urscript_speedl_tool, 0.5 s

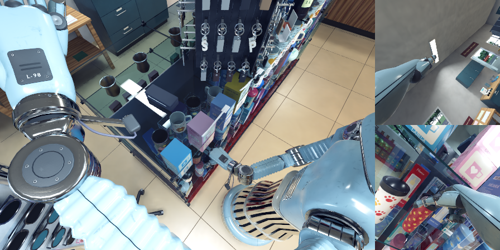R 66 948 322, -21 95 21, -67 -30 67, 76, tips 77 61 112, 25 155 127, 7 152 127, -9 58 72, -21 59 66. L -245 168 273, -51 57 65, 11 79 -61, 54, tips 57 -141 61, 29 -204 87, 5 -218 91, -20 -206 88, -45 -176 76. Camera 1428, -5 87 49, 100 5 0

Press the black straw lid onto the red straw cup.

speedl(in_tool([0.034, -0.009, 0.028, 0.05, 0.01, 0.00]), a=5) # right
rq_move(78) # right
set_thumb([0.000, 0.000, 0.000]) # right
set_index([0.000, 0.000, 0.000]) # right
set_middle([0.000, 0.000, 0.000]) # right
set_ring([0.000, 0.000, 0.000]) # right
set_little([0.000, 0.000, 0.000]) # right
speedl(in_tool([0.000, 0.000, 0.000, 0.00, 0.00, 0.00]), a=5) # left
rq_move(128) # left
set_thumb([0.000, 0.000, 0.000]) # left
set_index([0.000, 0.000, 0.000]) # left
set_middle([0.000, 0.000, 0.000]) # left
set_ring([0.000, 0.000, 0.000]) # left
set_little([0.000, 0.000, 0.000]) # left
